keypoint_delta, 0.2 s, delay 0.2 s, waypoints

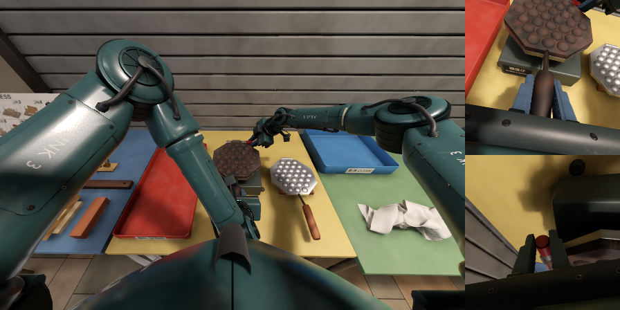R 86 458 540, -47 83 32, -2 35 -94, 20. L 14 434 265, 0 60 80, 100 1 -1, 26. Base. Head 0 45. Camera 567, 0 70 71, 100 0 0

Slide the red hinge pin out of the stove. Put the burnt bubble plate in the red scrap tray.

R528500501500507479501492517 L499500499475499501525500501 B500500500 E499499
